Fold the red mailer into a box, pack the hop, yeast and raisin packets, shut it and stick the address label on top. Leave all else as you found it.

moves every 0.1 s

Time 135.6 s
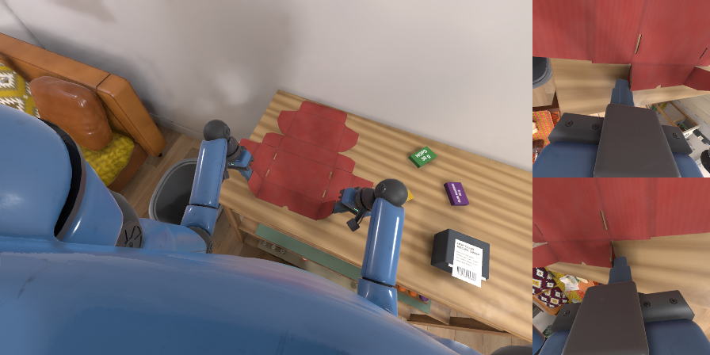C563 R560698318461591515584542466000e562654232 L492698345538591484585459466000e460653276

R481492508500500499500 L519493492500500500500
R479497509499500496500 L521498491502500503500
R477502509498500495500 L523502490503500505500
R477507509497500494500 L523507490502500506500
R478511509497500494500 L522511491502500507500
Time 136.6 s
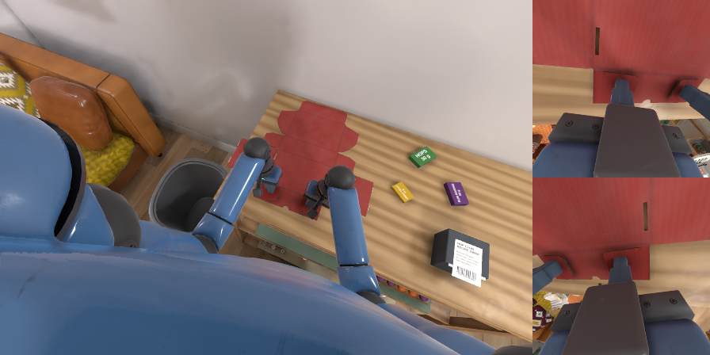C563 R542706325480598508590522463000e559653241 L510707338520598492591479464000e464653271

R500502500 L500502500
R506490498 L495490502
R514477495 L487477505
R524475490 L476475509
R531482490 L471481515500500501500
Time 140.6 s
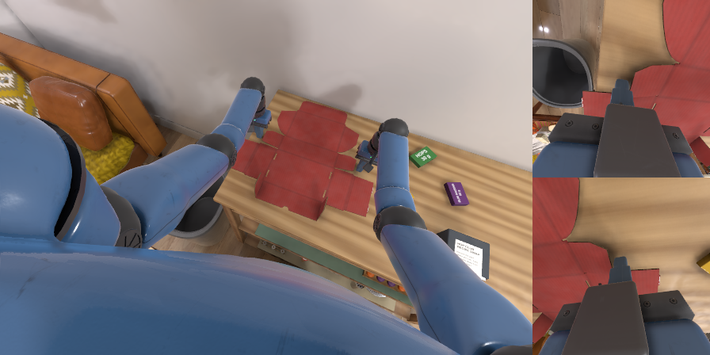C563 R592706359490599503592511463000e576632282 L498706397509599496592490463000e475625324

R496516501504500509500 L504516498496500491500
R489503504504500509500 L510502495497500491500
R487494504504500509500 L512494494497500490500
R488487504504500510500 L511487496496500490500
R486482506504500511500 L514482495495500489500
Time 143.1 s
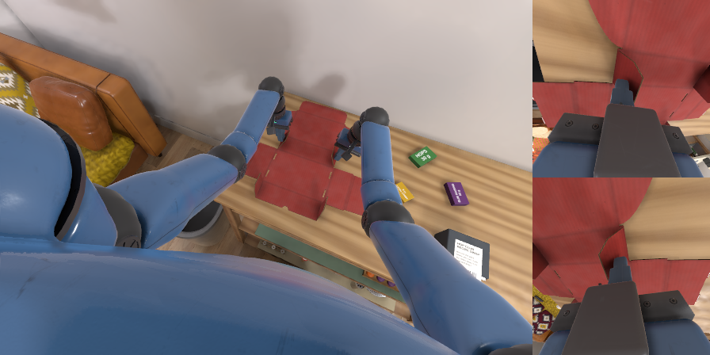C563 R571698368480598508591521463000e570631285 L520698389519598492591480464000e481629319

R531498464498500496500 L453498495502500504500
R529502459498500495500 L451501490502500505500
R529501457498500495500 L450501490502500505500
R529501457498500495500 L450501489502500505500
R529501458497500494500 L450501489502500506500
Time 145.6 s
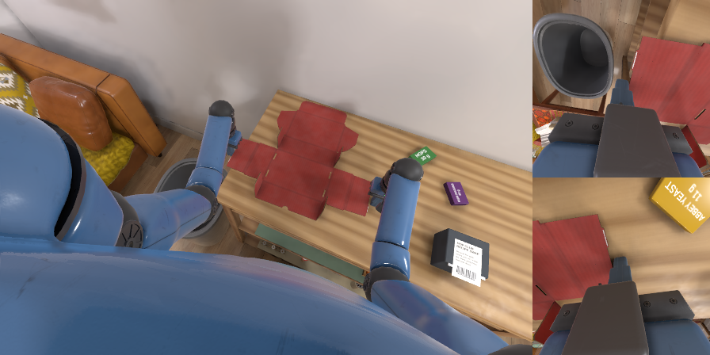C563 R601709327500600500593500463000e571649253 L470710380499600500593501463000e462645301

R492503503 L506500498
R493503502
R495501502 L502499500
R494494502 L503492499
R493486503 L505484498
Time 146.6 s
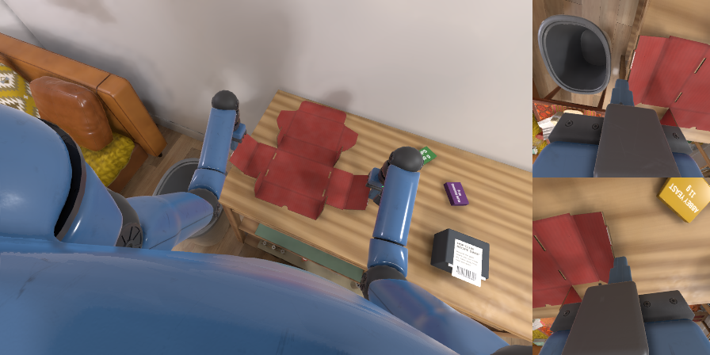C563 R596697330500600504593502463000e570649254 L475697378502600503593499463000e464646298

R515502494528501506500 L485503506515499476500
R511504494524502511500 L487505503510498476500
R500505498513501514538 L498505499500499481538
R493509503506500511500 L507509497496500488500
R491512506503500507500 L511512498497500493500
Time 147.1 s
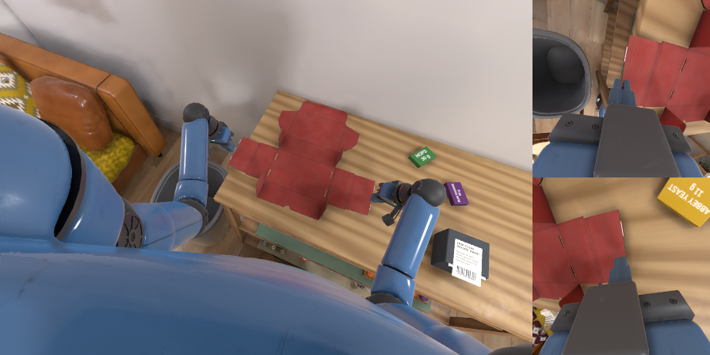C563 R597701329482593533589530465000e569653240 L473701379535593511589471464010e457648292

R493508504 L508508498
hold
hold
hold
hold
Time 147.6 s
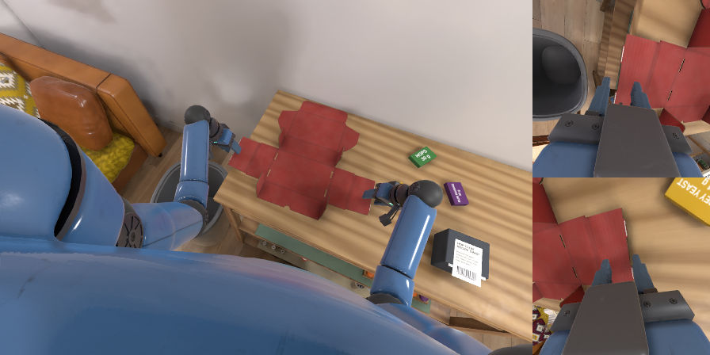C563 R596702329481592534588531465038e569653240 L474702378536592511588469464038e457648292

hold
hold
hold
R500508502499500497500 L504508498500499498500
R500516505497499494500 L509514497499499497500
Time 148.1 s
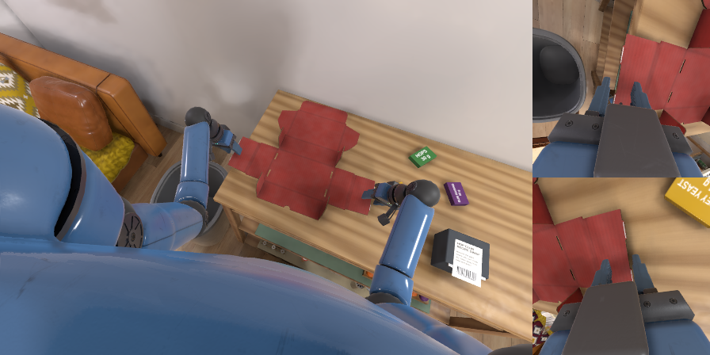C563 R596705330483593532589528465038e569653240 L475705378538592511588468465038e457648292

R496512505498499495500 L512511496
R492503504501500501500 L512503497499500498500
R491493504507500519500 L510494497494500486500
R491484504513500535500 L509486497490500474500
R486480506514500534500 L513482494489500472500
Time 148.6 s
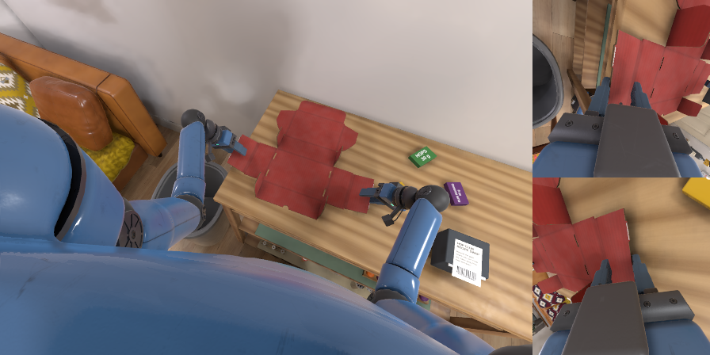C563 R593703332463584539580550468039e571652242 L480703376556583504579448469039e455647295

R483482508511500524461 L515482494491500478462
R489492504504500510500 L509491497497500491500
R497501500498500496500 L502501499502500504500
R496501501494500485500 L503500498506500516500
R492495503491500477500 L508495496508500523500
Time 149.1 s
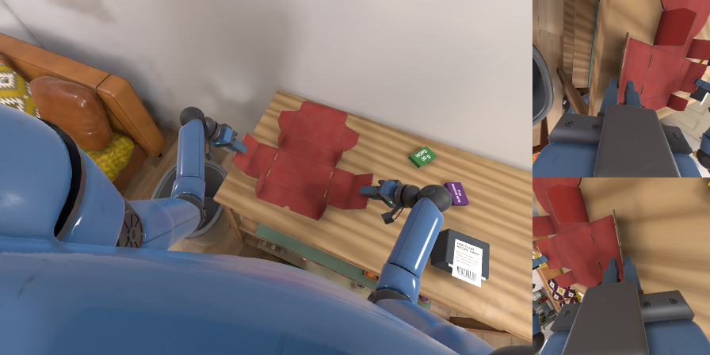C563 R589698333459581541578555469006e571652242 L484698375558582503578446469009e455647295

R487489504489500472500 L514489494511500528500
R485483505488500470500 L515484494512500530500
R484477506490500473500 L516478494511500526500
R483475507492499479500 L517475493508500520500
R481475509495499486500 L519476492506500514500
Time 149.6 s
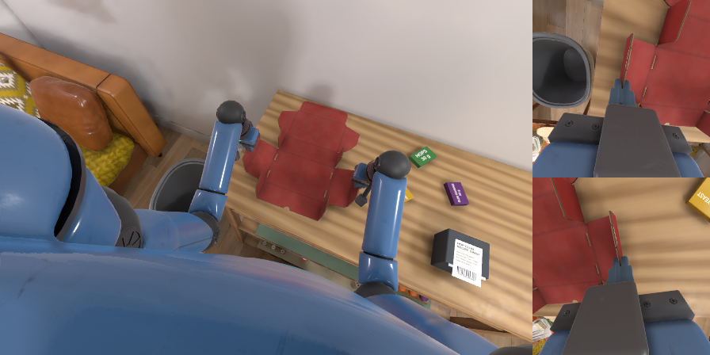C563 R581687336504597524593505463002e565652245 L492687372513597520593495464002e464651285

R479476510497499491500 L522477492504500509500
R474478511499499495500 L527479490502500505500
R469482513499500497500 L532482488501500503500
R463489516498499495500 L538489486502500504500
R463496516498499494538 L538497486502500505538
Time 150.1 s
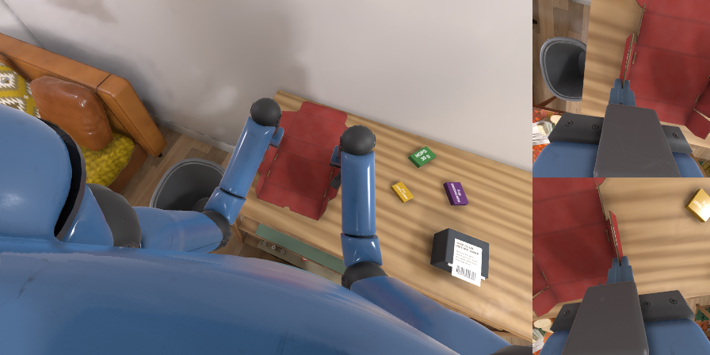C563 R568677342517597519593491463002e560649257 L505677367500597525593509464002e471650286

R477500510500499498500 L523502492
R497501502502499504500 L503502500499500496500
R517493494505500511500 L483492509496500489500
R532484488507500516500 L469481513494500484500
R538480485507500517500 L463478514494500483500
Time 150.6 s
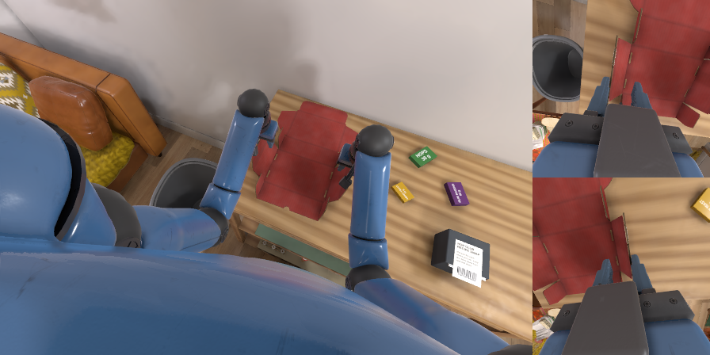C563 R571672340503597524593506464040e562649254 L501672368514597520593494463040e470649287

R534484482507500514500 L465483510496502486500
R512496472508500504496 L476493490503513495500
R489507461510501495500 L488503468512525503500
R477512456511502491500 L496508457516531508500
R474514458512502490500 L503509455517532510500
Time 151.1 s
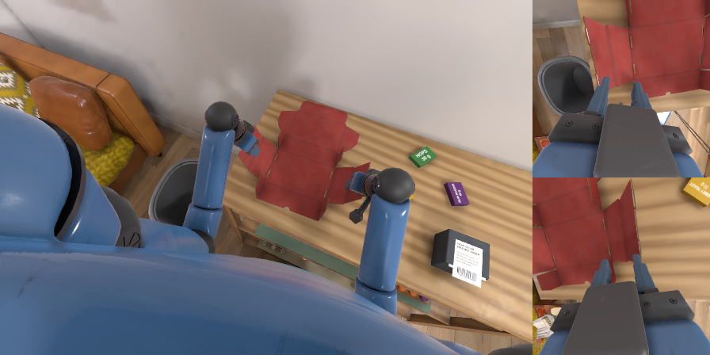C563 R571673322504591541593512464036e561654230 L493672356523594526572502431040e462653275

R469520469512501490500 L513513460516532511500
R465527481511501490500 L521517466516531511500
R463531489511501490500 L525519469516530512500
R464530493511501491500 L526520470516530513500
R477518496507500495500 L526519470515530514500
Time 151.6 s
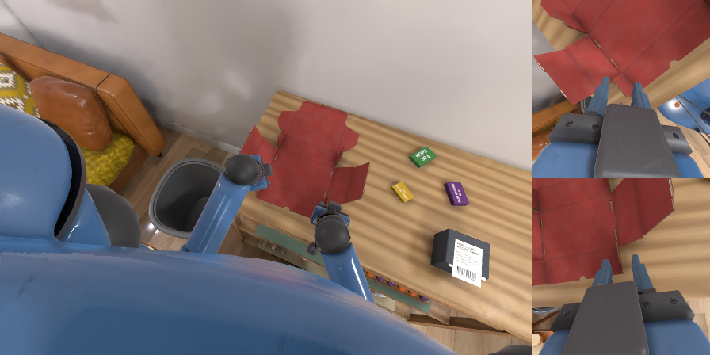C563 R552687313521578559593502464036e567652204 L505681337521589541518538409040e453653250

R491506498 L526519469515530515500
L527519470515529516500
L525517472514526515500
L515511483509516509500
L505504494503506503500
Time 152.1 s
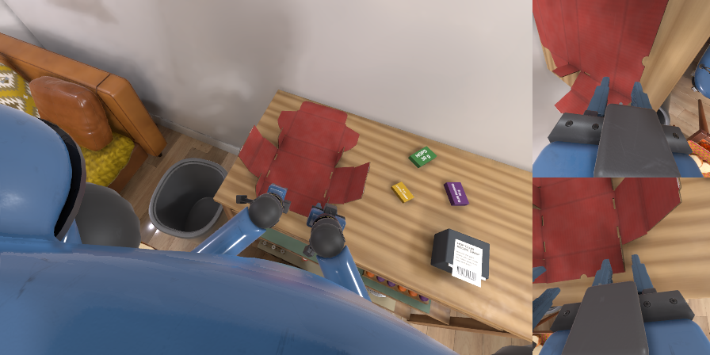C563 R552688313521578559593503464036e568651204 L516689325520583552469556423040e441651247

hold
hold
hold
hold
R501501500
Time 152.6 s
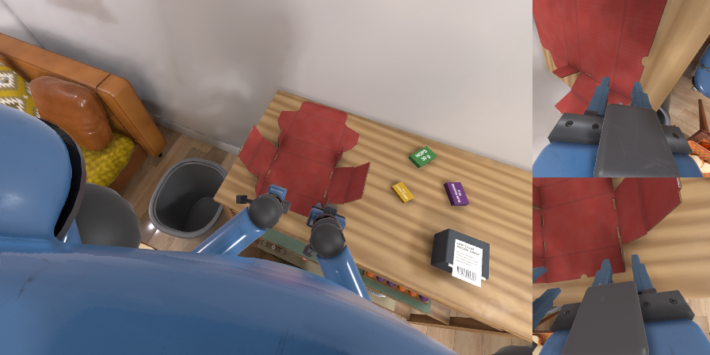C563 R552688313521578559593503464036e568651204 L516689324520583552469556423040e441651247

hold
hold
hold
R503511507501501502500 L500502500
R506522514502501504500 L500503501
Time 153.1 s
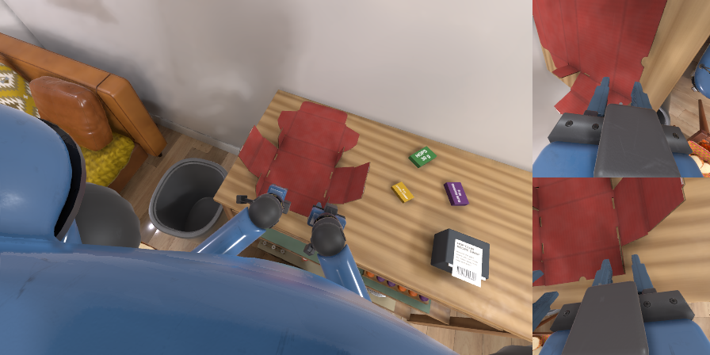C563 R553692315519578560593505463036e568652205 L516689325520583552469556423040e441651247

R507525518502500504500 L499502501
R506523517501499504464
R504514510
R501504502501500501500
L500500499
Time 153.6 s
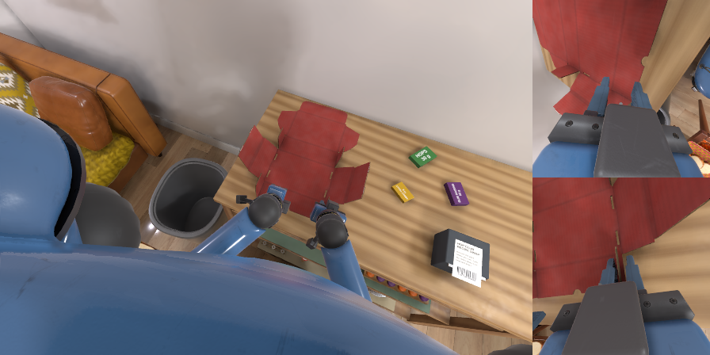C563 R555699321516578561593510464019e565652207 L516690325521583552470556423040e441651246

hold
hold
hold
hold
R501499501498500500500
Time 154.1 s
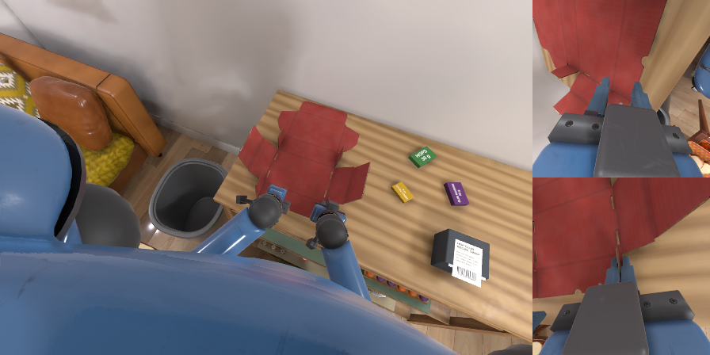C563 R555699320516578561593510464007e565652207 L516690325520583552469556423040e441651246

R502498504489500504500
R503496508479500508500
R503496510475500510500
R503498510474500510500
R504499510473500510500
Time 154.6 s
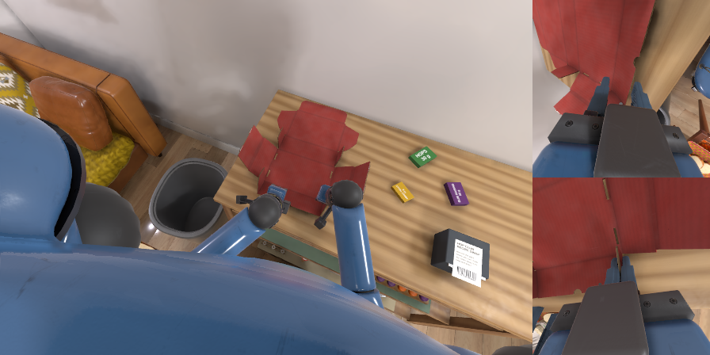C563 R557698325502596527591509460007e560654227 L516690325520583552470556423040e441651246

R504500509472500510500
R504501509473500510500
R504502509475500510500 L501502502
R503502506484500506500 L504510509502500500500
R501501501494500502500 L507519517504500499500
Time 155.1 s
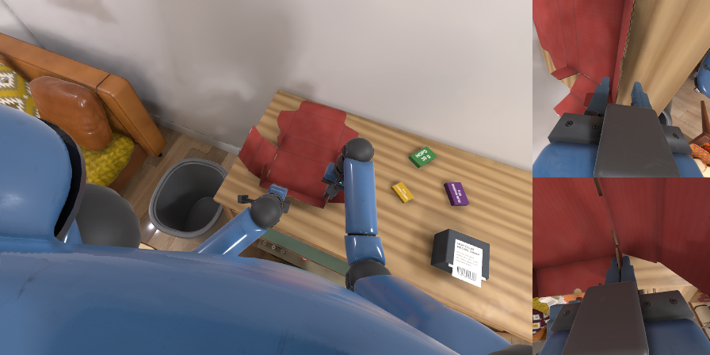C563 R558697329487599489590507458007e562648256 L517692326520582553469557423040e441652247

R500501499 L507523519504500498500
L507521517504500498460
L504512511506500497500
L501504504508500497500
hold
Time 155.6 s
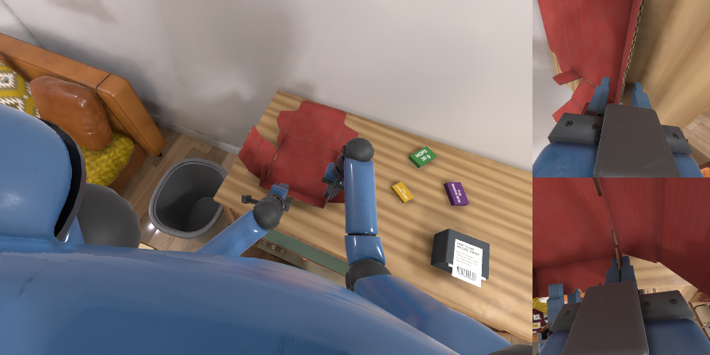C563 R558697329487599489590507458007e562648257 L519701333524575562472566430040e443652248

R500501499499500500534
hold
hold
R500501500
hold
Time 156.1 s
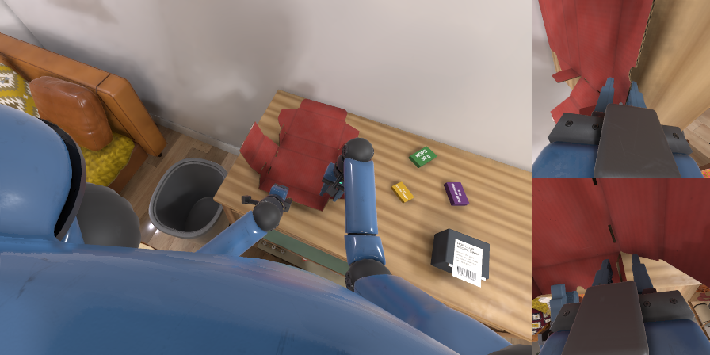C563 R558698329487598488590506458041e562648257 L519700333524575562472566431019e443652247

hold
R500498500501500500510
R501490500504501498500
R502481500507501497520 L500501500498500501500
R501473498511501495500 L501499503489499504500
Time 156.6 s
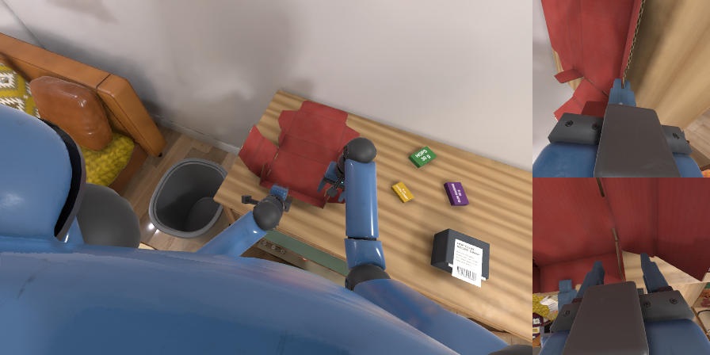C563 R559692329490599496590507457070e562649255 L520700334524576561472565430003e443652248

R501470500514498493530 L502497507480499508500
R506477515511482493500 L503497508475500510500
R511486532506466494500 L504498509474500510500
R514490542503459494500 L504499510474500510500
R514491543503457494500 L504500510474500510500
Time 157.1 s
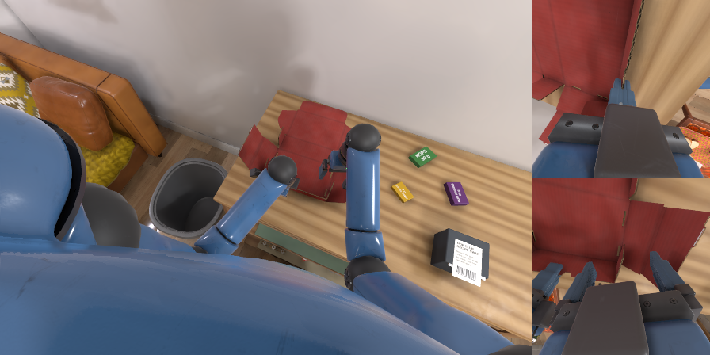C563 R564682343499600510600500507094e561648259 L522697339508597522465523409003e462654265

R514495542502457493500 L503502509475500510500
R515500541502457492500 L503503508477500509500
R515508539502457492500 L501507505485500506500
R514516537502457492500 L500510501
R514521535501458491500
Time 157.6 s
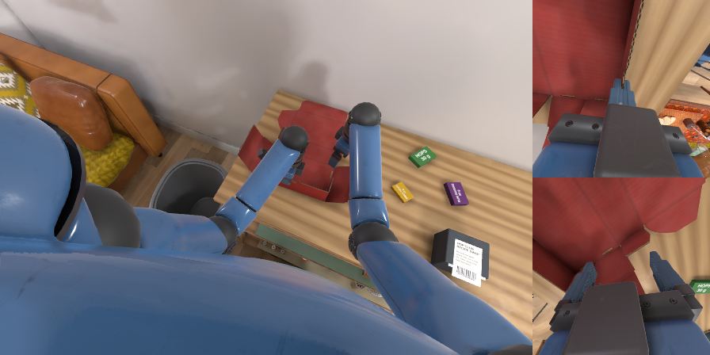C563 R571686364504599514562487577094e564639276 L523696342498600496464496407003e476650282

R513522532501461491500
R508515520501475495500 L499511499
R504506508
R501501502
hold
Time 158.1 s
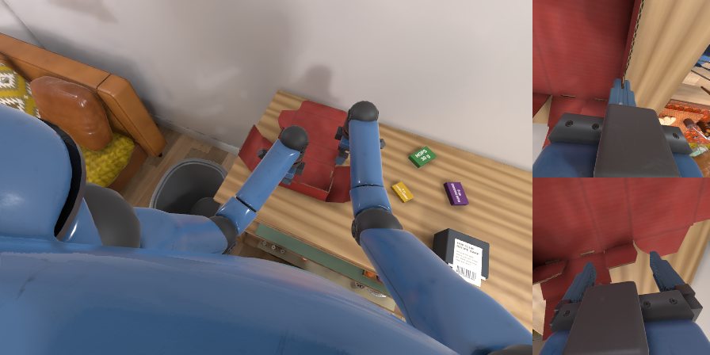C563 R574690371506599516536483592094e565634282 L523696342498600496464496407002e476650283

hold
hold
R500502502
hold
R501501502
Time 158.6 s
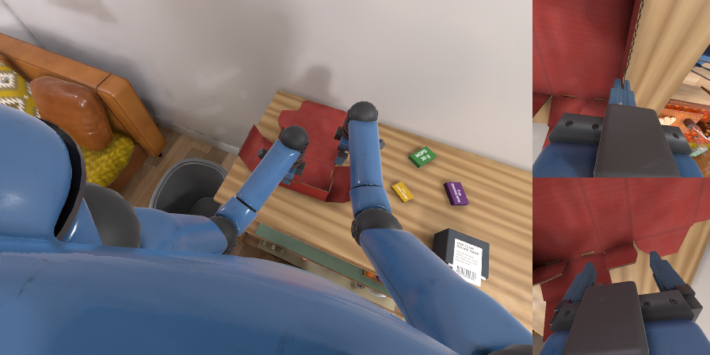C563 R574691371506598516536483592094e565634282 L523696342498600496464496407002e476650283

hold
hold
hold
R501523502
R501541502499499500500
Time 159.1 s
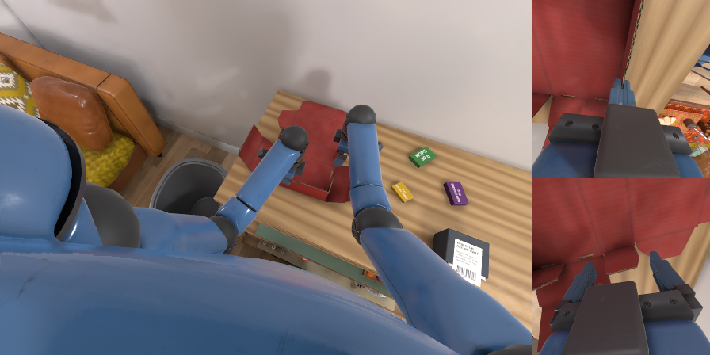C563 R574697372506599516536483592094e565634283 L523696342498600496464496407002e476650283

R499531497
R497509491
R495493486498500501500
R494483484495500502500
R492482481492500503500
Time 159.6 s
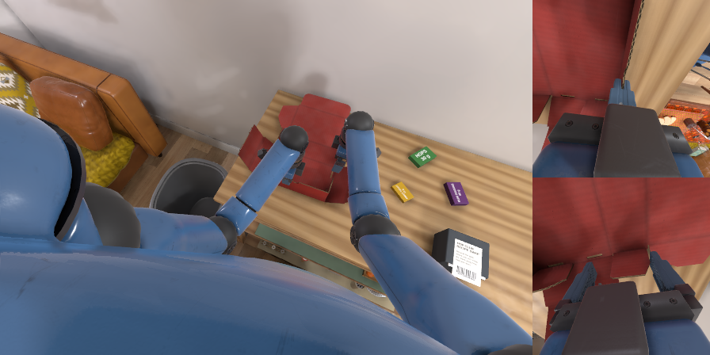C563 R572696366504599512536487593094e564636280 L523696342498600496463495407003e476650283

R491485477490500504500
R490489474489500504500
R490492472489500504489
R490496473489500504500
R491501476489500504479
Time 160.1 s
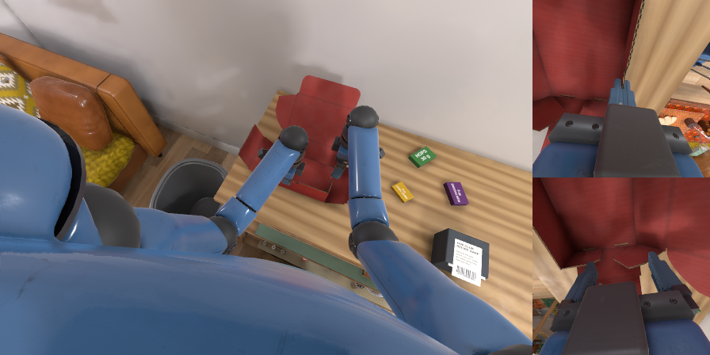C563 R568689354498600498536503593082e564639277 L523697342498600496462496407003e476650283

R492507479492500503500
R493510482496500502493
R494512484499500500500
R495513487502500499500
R496512493503500499500
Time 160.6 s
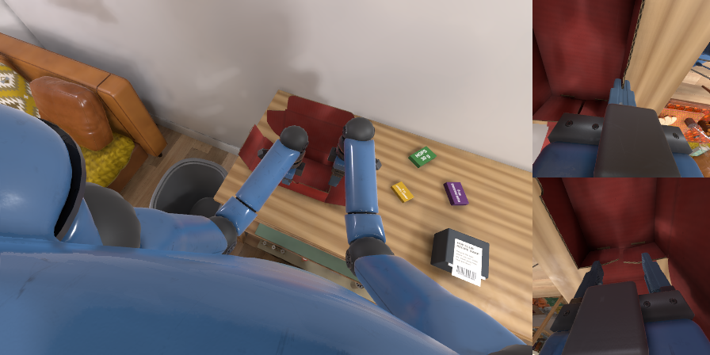C563 R565691346498600498536503593069e563643269 L523696342498600496462496407002e476650283

R496512497502500499500
hold
R497510498498500501500
hold
hold
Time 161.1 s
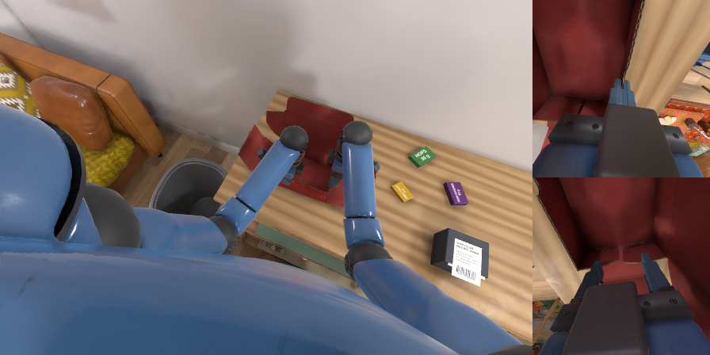C563 R564692346501600501536499593068e562645267 L523697342498600496462496407002e476650283

L500510500499499501538
hold
hold
hold
L500502501500499500500
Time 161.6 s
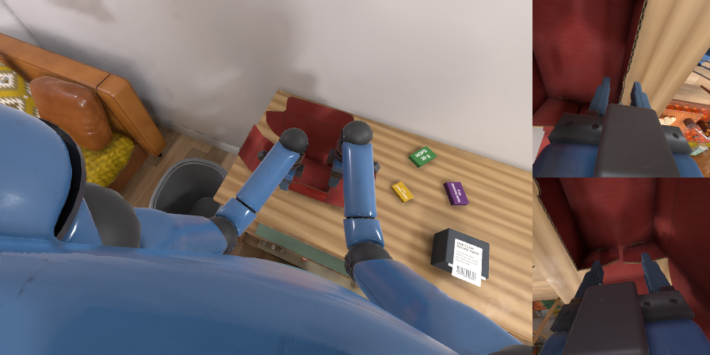C563 R564691345500600501536499593068e561645266 L522699342498600495463494407041e475650282

hold
L500496501
L500489501
L500481501504500499500
L500473501511500496500
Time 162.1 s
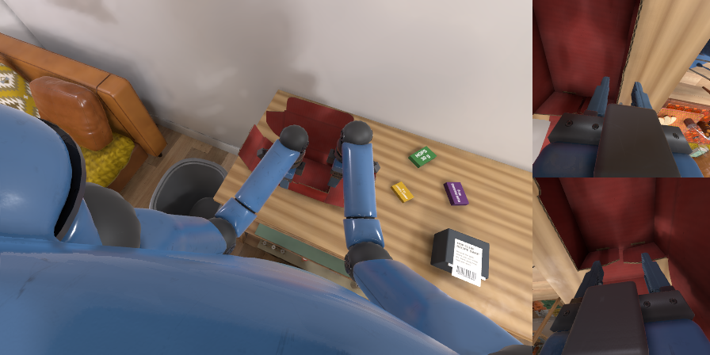C563 R564692345500600501536499593068e562645266 L522694342499600498464497407040e475650281

L491469507511491490526
L474471517506476482500
L462473525500465476500
L458474528496462474500
L458476530492463474500
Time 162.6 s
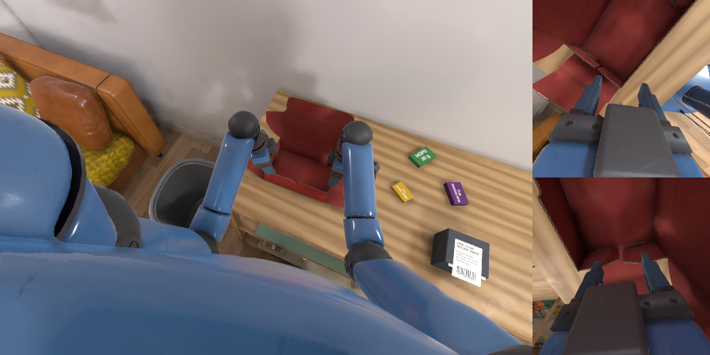C563 R564692345500600501536499593068e562645266 L506676352533593514519508402067e464653275

L458481531489465474500
L458485533487467473500
L458490536485468472500
L460499538482469472500
L464511539479472472500
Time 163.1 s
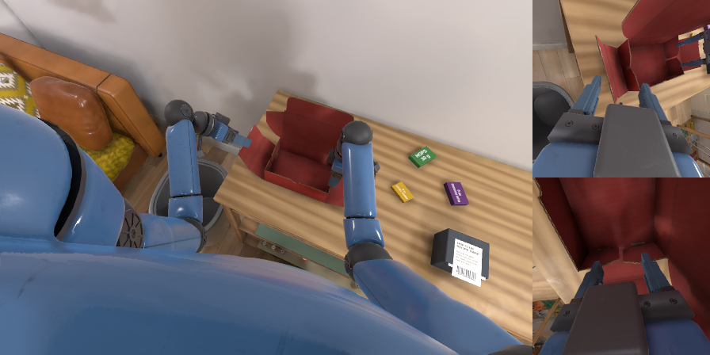C563 R564692345500600501536499593068e562645266 L483672371567571520564459435066e456652282

L470522537478475472500
L478530533477478473500
L487537527479482476500
L500545517484488483500
L509545507490494490500
